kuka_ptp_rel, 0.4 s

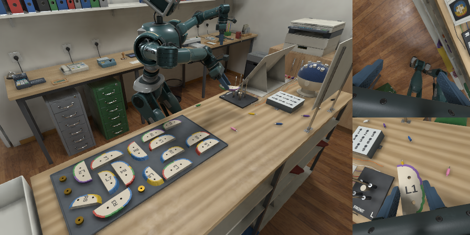R joints 107 53 -110 129 -127 72 86, 482 -197 179, 64 -3 -77, -4 -100 1, 47. L joints 122 72 -98 114 -72 106 -125, 368 331 284, 0 0 -100, 19 -98 0, 110. Torso joints 370. Base. Camera 532 -1228 642, -26 79 -56, 95 31 -2

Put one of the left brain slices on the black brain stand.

R: PTP_REL {A1 -0.61, A2 -27.63, A3 6.09, A4 -15.60, A5 10.38, A6 19.44, A7 24.06}
R: GRIP(36.8)
L: PTP_REL {A1 -0.02, A2 -0.05, A3 0.00, A4 0.07, A5 -0.01, A6 -0.03, A7 0.10}
